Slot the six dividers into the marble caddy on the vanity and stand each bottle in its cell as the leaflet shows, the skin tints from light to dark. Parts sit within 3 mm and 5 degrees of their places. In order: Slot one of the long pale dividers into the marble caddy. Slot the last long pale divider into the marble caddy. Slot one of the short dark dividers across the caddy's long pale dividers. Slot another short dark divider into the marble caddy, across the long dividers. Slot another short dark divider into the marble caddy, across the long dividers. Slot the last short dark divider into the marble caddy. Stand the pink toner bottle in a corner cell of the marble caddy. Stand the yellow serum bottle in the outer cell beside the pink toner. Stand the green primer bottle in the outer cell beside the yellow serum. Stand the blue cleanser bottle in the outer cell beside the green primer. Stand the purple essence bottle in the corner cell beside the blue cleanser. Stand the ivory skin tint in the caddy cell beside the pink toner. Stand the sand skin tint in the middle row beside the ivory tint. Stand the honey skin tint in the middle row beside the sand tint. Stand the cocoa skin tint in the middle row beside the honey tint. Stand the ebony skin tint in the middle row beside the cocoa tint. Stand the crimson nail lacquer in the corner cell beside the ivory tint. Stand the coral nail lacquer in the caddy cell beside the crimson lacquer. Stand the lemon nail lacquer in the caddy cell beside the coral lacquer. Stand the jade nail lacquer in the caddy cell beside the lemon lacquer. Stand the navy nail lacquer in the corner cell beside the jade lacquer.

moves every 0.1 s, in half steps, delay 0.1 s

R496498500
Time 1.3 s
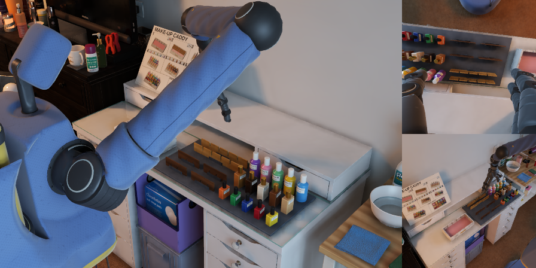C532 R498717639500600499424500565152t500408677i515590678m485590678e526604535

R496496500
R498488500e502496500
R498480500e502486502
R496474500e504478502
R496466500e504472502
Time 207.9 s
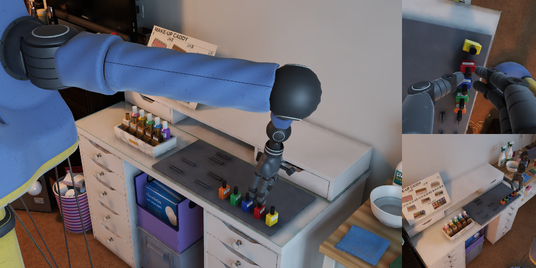C532 R543766574487599505440496420018t500479677i515520678m485519678e539621479

R498524500
R498514500
hold
hold
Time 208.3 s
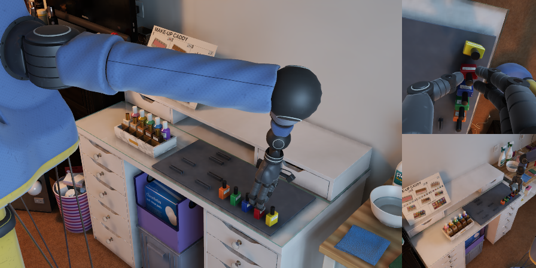C532 R543772574486599505441496420020t500478677i515520678m485520678e540623482

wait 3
R498496500
hold
hold
Rt500505500i500496500m500496500
R498496500
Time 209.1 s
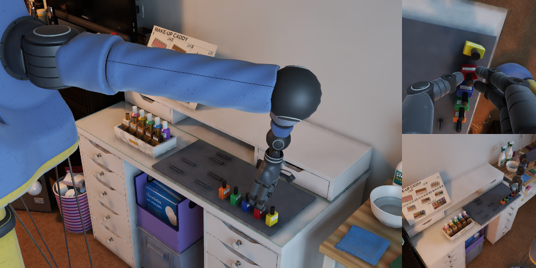C532 R543772574487599505440496420019t500478677i515520678m485520678e540623482

Rt500505500i500496500m500496500
Rt500505500i500496500m500495500
Rt500505500i500496500
Rt500500499i500496500m500501500
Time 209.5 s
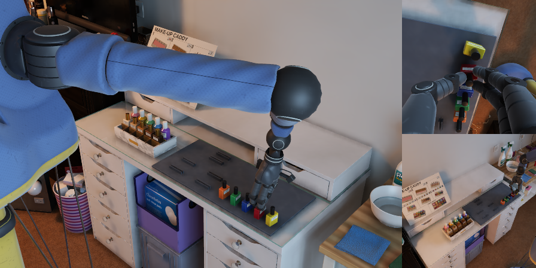C532 R543772574487599505440496420009t500484677i515515678m485516678e540623482

Rt500499499i500496500
Ri500496500m500500499
Ri500496500
Rt500499500i500496500
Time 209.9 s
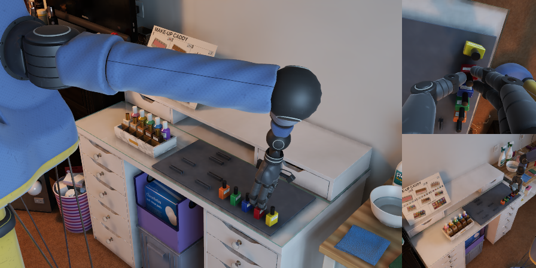C532 R543772574487599505440496420008t500484676i515511678m485517678e540623482

Rt500501500i500500499m500499500
Rt500504499i500499499m500497499
Rt500507497i500497498m500495498
Rt500506498m500495498
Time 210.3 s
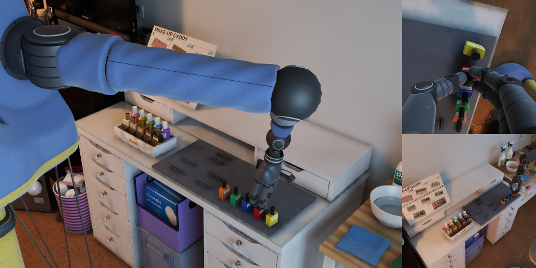C532 R543772574487599505440496420005t500485676i515509677m485516678e540623482

R498484500m500494498
R496464500500502500500i500499500
R490440503500506500500
R481418512500512500500
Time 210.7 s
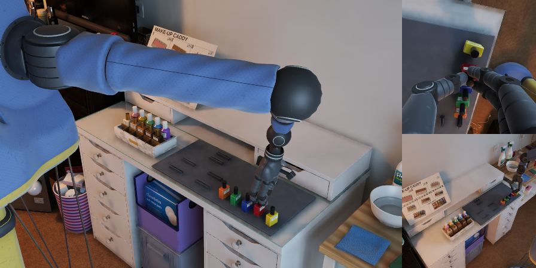C532 R543767574487599506439497420002t500486676i515506676m485516678e539622480

R467412527500518500500e499480490
R449420543498522500500e505480511
R436440558498524502500e509486533
R425458567498524502500e515492550
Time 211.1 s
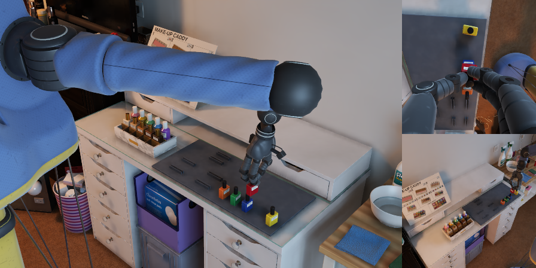C532 R535750582488599508428497430002t500486676i515506676m485516678e539618477

R421474570500522502500e512494559
R416486572500522502500e515498570
R416490572500524502500e515500576
R416494572500524500500e514504582
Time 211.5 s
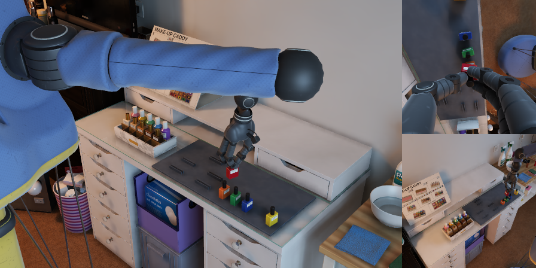C532 R518746598489599509417496444002t500486676i515506676m485516678e542616490

R417496570500524500500e510508585
R416498572502524502500e507504587
R416498572502522502500
R416498572500522500500
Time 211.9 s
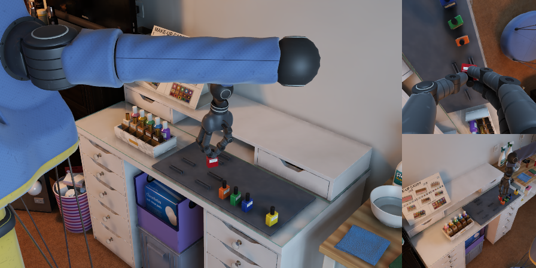C532 R500746615491599511408496461002t500486676i515506676m485516678e545617511

R416498572500524500500
R414500572502524502500e490510600
R417500570502524500500
R416498572502524500500
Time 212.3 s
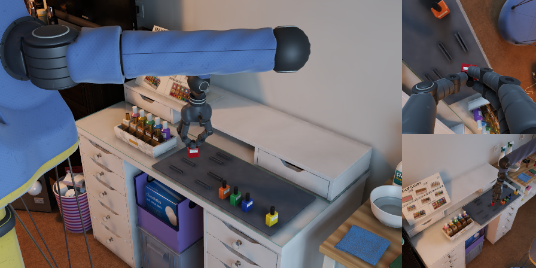C532 R482746631493599512402496478002t500486676i515506676m485516678e544619534

R416500572502522500500
R416500572500522500500e469512609
R418500572500524500500e465510607
R416500574502524500500e462514601
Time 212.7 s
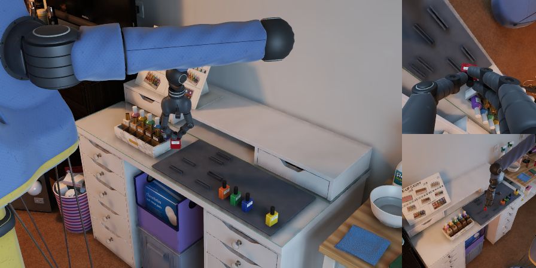C532 R465747648495599514400496496002t500486676i515506676m485516678e538621560

R416500572502524502500e454518598
R418498572500524500500e450516600
R418502572500524500500e444518599
R418500572502524500500e441516593
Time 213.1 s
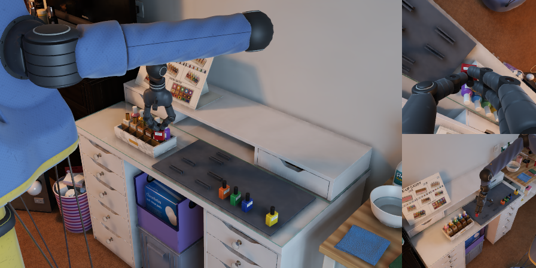C532 R447748665497599514401495515002t500486676i515506676m485516678e528624584

R418498574502524500500e437512590
R418498574502522500500
R418500574502522500500
R420500574502524500500
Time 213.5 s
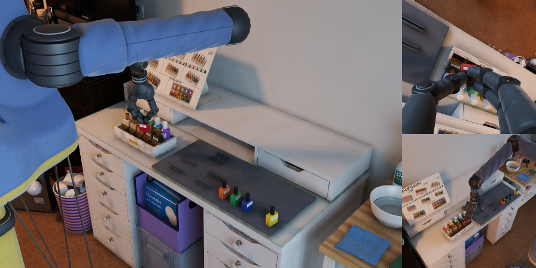C532 R430748682499599515406495533002t500486676i515506676m485516678e514627606

R422502577502524500500e420514578
R420504576502524498500
R422510575502524498500
R427518571502522500500
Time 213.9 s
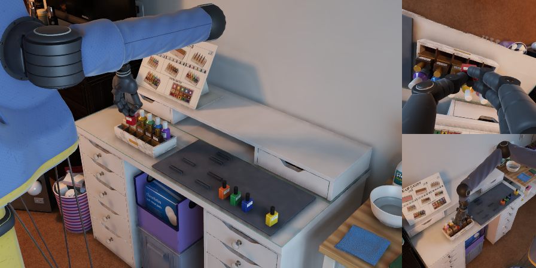C532 R413750699502599515413495550002t500486676i515506676m485516678e496631624

R442526557502518500500
R460528538502514500500
R476522520502508500500e468518517
R489514505
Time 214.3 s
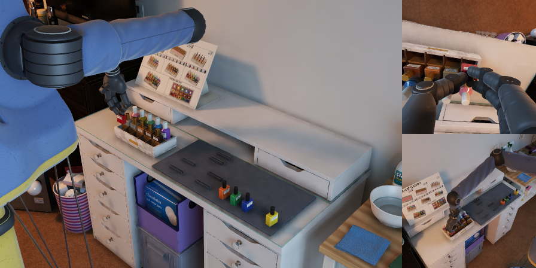C532 R402756711504599514421495560002t500486676i515506676m485516678e481637635

hold
R500500498
hold
hold
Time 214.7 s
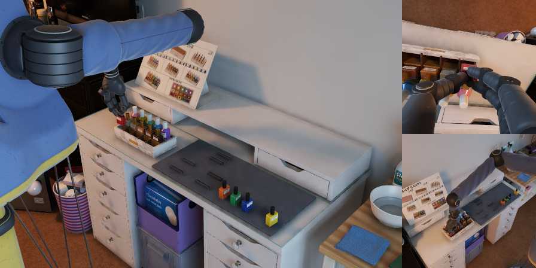C532 R402757711504599515421494561002t500486676i515506676m485516678e479638636

hold
hold
hold
R498498498
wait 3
R498506502500504498500
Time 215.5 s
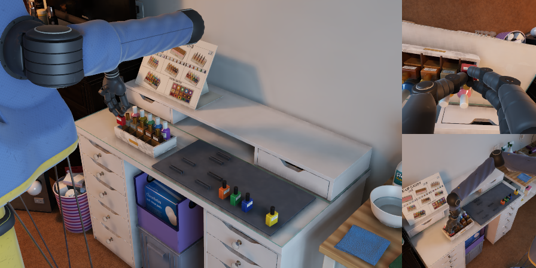C532 R402757711504599515421494561002t500486676i515506676m485516678e479638635

R500514502498506496500
R500524500
R498530500500500498500
R498538500
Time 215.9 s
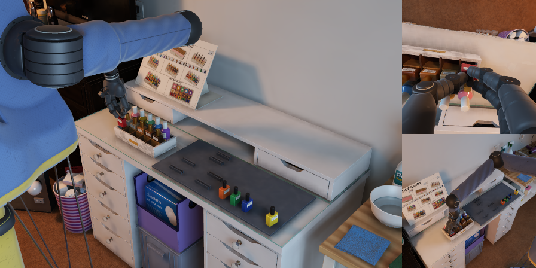C532 R402761712506599514422496563002t500486676i515506676m485516678e477640636

R498542498
R498536500
R496524500
R496512498
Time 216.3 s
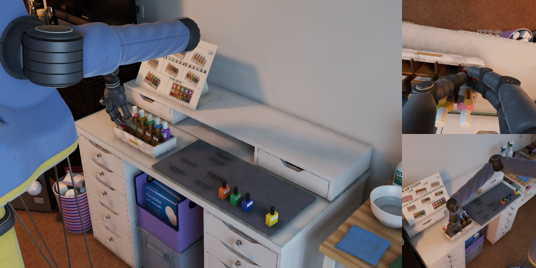C532 R403770712506599514422496563002t500486676i515506676m485516678e476646636

hold
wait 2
Rt500501500m500496499
Rt500499500m500499500
Rt500498500i500502500m500502500
